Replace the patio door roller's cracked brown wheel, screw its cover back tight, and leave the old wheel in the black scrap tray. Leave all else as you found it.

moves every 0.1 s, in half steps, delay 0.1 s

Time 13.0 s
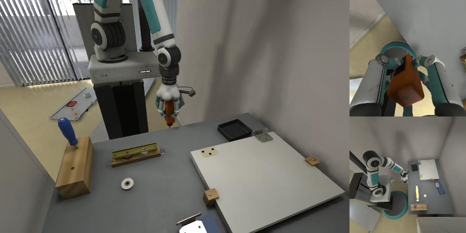C536 R497605403500600500405500469039t500471645i525492644m516522645r485522645l474492645e457454431

R496414501
R498410500
R500410500
R500410500
R498412498
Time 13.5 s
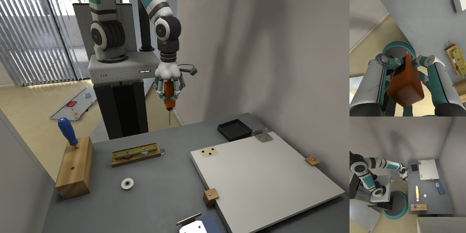C536 R497582403501600500405501469039t500471645i525492644m516522645r485522645l474492645e439448444

R488422478
R474436452
R463458424
R454478401i461510472m489465477r510463475
R450490390500500498500
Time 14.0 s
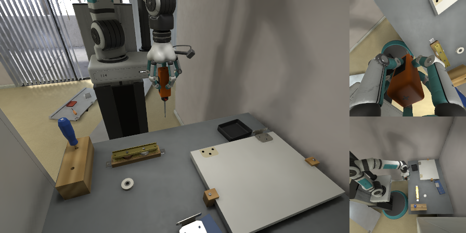C536 R491566391501600500405501469039t500471645i525492644m516522645r485522645l474492645e429447450

R448492388
R446492392
R449492398
R456496411
R466500429
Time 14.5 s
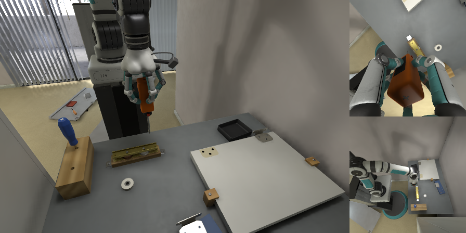C536 R477564362502600501405502469039t500471645i525492645m516522645r485522645l474492645e434448439

R477506456
R488512480t500534476i461510471m490465477r509463475
R495510495
hold
hold
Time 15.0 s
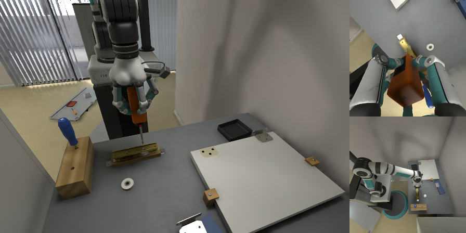C536 R473567353502600500405502469039t500471645i525492645m516522645r484522645l474492645e436450432

hold
hold
Rm490465478r508463476
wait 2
R498504500
R500512500
R500516500
R500516500
R498514502
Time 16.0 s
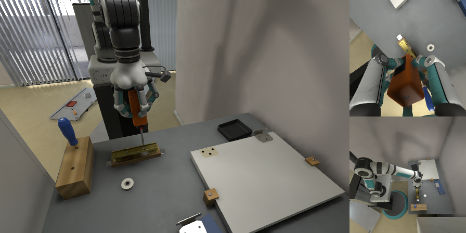C536 R474569353502600500405501469039t500471645i525492645m516522645r484522645l474491645e437450430

R496512503
R496510501
R496512501
R498512502
R498512502
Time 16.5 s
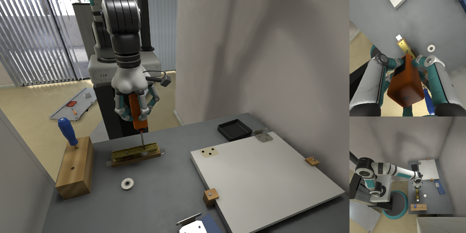C536 R474572353502600499405501469039t500471645i525492645m516522645r484522645l474491645e438451428

hold
Ri461509471m491466478r507464476l541511467
hold
hold
Rt500535476r507464477l540511469
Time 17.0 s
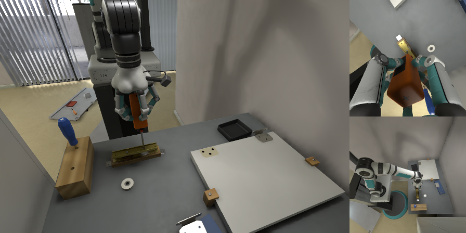C536 R474572353502600499405501469039t500470645i525491644m516521644r484521644l474491644e438451428

R496512503t500533480i462513470m476468470r524468470l539514470
hold
hold
Rm478466470r522466470l539511470
R496512503
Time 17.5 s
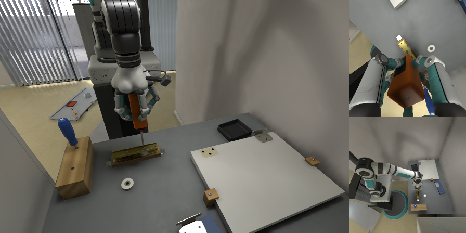C536 R474572353502600499405502469038t500471645i525493644m514522644r486523644l474493644e438451429

hold
R496512503
hold
hold
R498512502
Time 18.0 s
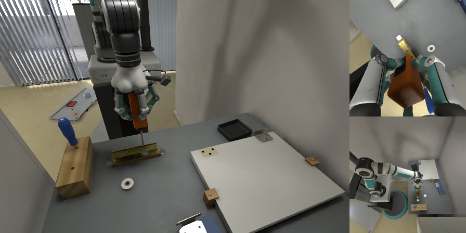C536 R474571353502600499405502469038t500471645i525493644m514522644r486522644l474492644e438451429

hold
hold
R496512503
hold
hold
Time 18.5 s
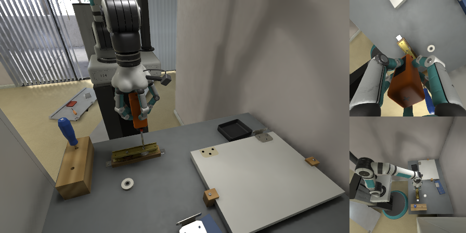C536 R474571353502600499405501469038t500471645i525493644m514522644r486522644l474492644e438451429

hold
hold
R496512501
hold
hold
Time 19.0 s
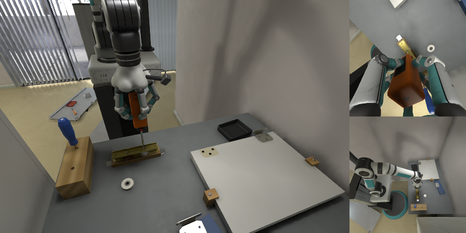C536 R474571353502600499405502469038t500471645i525493644m514522644r486522644l474492644e438450429

hold
hold
hold
hold
hold
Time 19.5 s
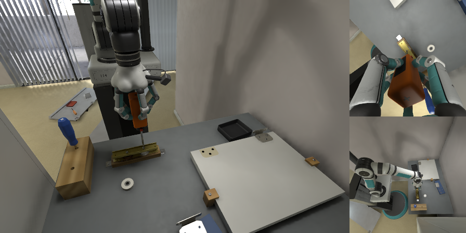C536 R474571353502600500405502469038t500471645i525492644m514522644r486522644l474492644e438451429

hold
hold
R496510503
R496500503e503490495
R498488502e503478495
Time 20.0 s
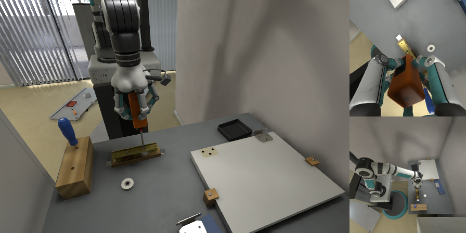C536 R474571353502600500405502469038t500471645i525493644m514522644r486522644l474492644e438451429

R498480500e501476496
hold
R496492503
hold
hold
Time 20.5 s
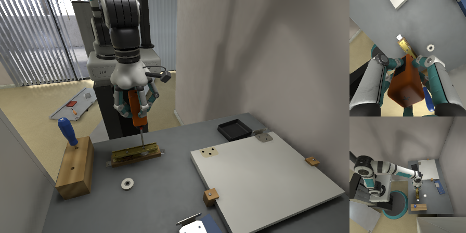C536 R474569353502600500405501469038t500471645i525492644m514522644r486522644l474492644e438447428

hold
R494490501
R490484500
R471486496
R453492487
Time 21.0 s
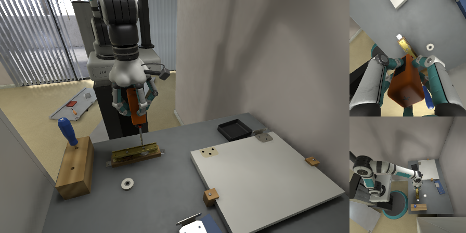C536 R473567353502600500405501469038t500471645i525492644m514522644r486522644l474492644e437446429

R442498485
R444498484
R457498490
R475498495
R487498498
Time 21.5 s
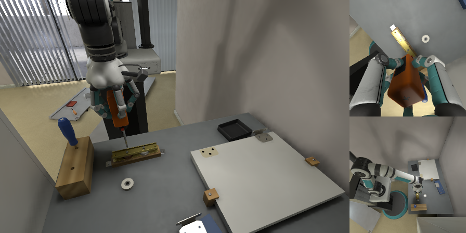C536 R460567349502600500405502469038t500471645i525492644m514522644r486522644l474492644e434446429

hold
R498496502
hold
hold
hold
hold
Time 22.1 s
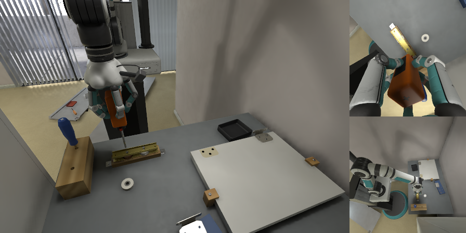C536 R459567349502600500405502469038t500471645i525492644m514522644r486522644l474492644e434446429

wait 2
R498504500
R500510500
R502514500
R500516500
R496514503
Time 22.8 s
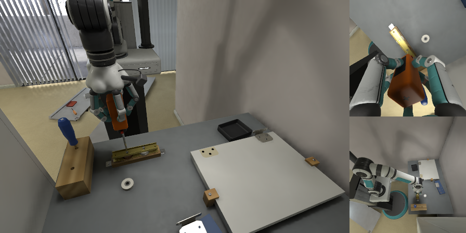C536 R460570348502600500405501469038t500471645i525492644m514522644r486522644l474492644e435447427

R496512503
R496510503
R498512502
hold
hold
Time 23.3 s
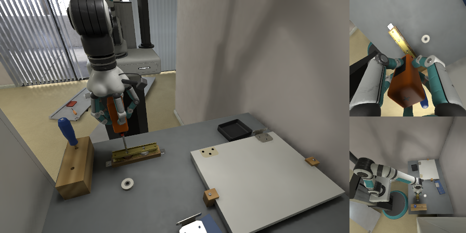C536 R460572348502600499405501469038t500471645i525493644m514522644r486522644l474492644e435447425

hold
hold
hold
R496510503
hold
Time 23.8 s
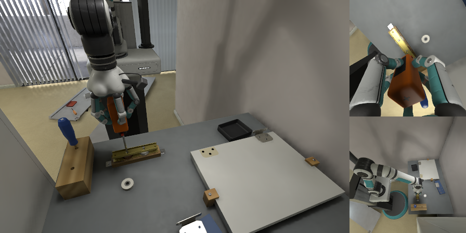C536 R460572348502600499405501469038t500471645i525493644m514522644r486522644l474492644e435447425

hold
hold
hold
hold
hold
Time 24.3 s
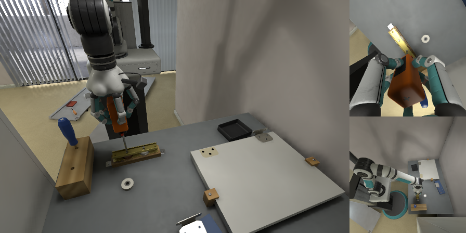C536 R460572348502600499405501469038t500471645i525493644m514522644r486522644l474492644e435447426

hold
R499512504
hold
R496512503
R496512503
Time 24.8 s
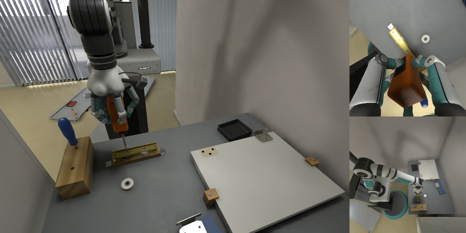C536 R460571348502600499405501469038t500471645i525493644m514522644r486522644l474492644e435447426

hold
hold
hold
R498512502
hold
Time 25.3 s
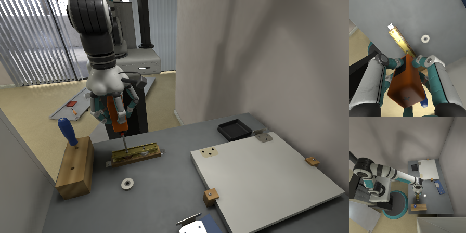C536 R460571348502600499405501469038t500471645i525493644m514522644r486522644l474492644e435447426

hold
R497512505
hold
hold
hold
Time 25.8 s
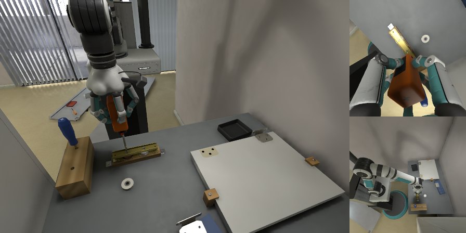C536 R460571348502600499405501469038t500471645i525493644m514522644r486522644l474492644e435447426

R498512502
hold
hold
hold
hold
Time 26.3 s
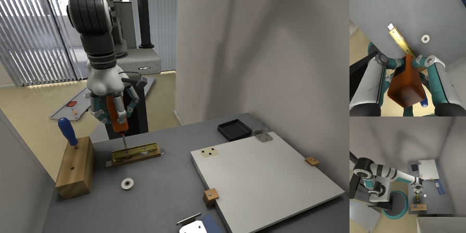C536 R460571348502600499405501469038t500471645i525493644m514522644r486522644l474492644e435447426

hold
hold
hold
hold
R496508503
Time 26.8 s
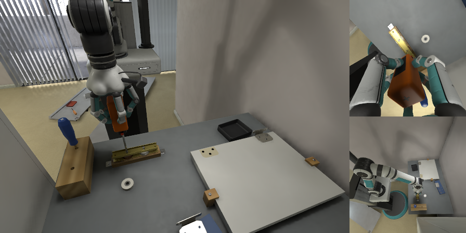C536 R460571348502600499405501469038t500471645i525493644m514522644r486522644l474492644e435447426

R496500503e501490496
R498488502e501478496
R498480502e501474496
hold
hold
